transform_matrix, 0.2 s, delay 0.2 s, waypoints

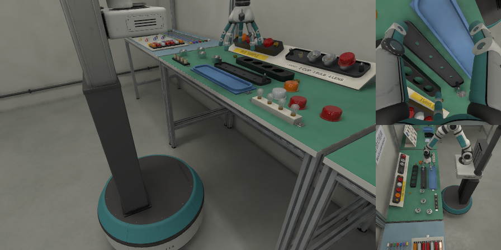R 507 -52 962, 0 0 -100, 0 100 0, 158, tips 0 -90 147, 85 -28 147, 53 73 147, -53 73 147, -85 -28 147. Base. Camera -79 -865 1167, 30 79 -53, 92 -39 -6
matrix: -1.000 0.000 -0.003 0.507 0.000 1.000 -0.004 -0.052 0.003 -0.004 -1.000 0.962; gripper: 0.158; thumb: 0.000 -0.090 0.147; index: 0.085 -0.028 0.147; middle: 0.053 0.073 0.147; ring: -0.053 0.073 0.147; little: -0.085 -0.028 0.147
base: 0.000 0.000 0.000

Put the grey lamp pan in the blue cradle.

matrix: -1.000 0.000 -0.001 0.506 0.000 1.000 -0.001 -0.053 0.001 -0.001 -1.000 0.962
base: 0.010 0.017 0.000
